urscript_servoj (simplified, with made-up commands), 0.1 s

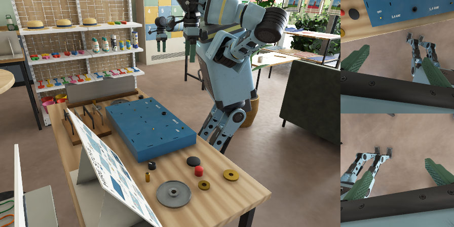R joints 103 95 -70 119 108 -98 11, 321 -444 214, 0 20 -98, 28 -94 -19, 110. L joints 43 122 7 124 134 -99 33, 253 389 370, 0 0 -100, 0 -100 0, 110. Torso joints 474. Base. Camera 438 1385 614, -9 -88 -46, -99 10 0
right: servoj([1.7913, 1.6556, -1.2233, 2.0811, 1.8876, -1.7080, 0.1931])
right: rq_move(0)
left: servoj([0.7462, 2.1230, 0.1247, 2.1702, 2.3358, -1.7316, 0.5724])
left: rq_move(0)
set_torso([0.474])
set_base([0.000, 0.000, 0.0000])

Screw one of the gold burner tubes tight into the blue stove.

right: servoj([1.8010, 1.6125, -1.2249, 2.1014, 1.8694, -1.7204, 0.1658])
left: servoj([0.7515, 2.1241, 0.1260, 2.1686, 2.3384, -1.7344, 0.5719])
set_torso([0.473])
